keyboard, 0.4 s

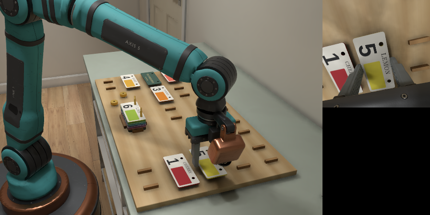R 115 522 664, 0 100 1, 96 0 29, 54. Camera 565, 0 49 87, 100 0 0

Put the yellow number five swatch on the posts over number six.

> a45 r42 w48 x10
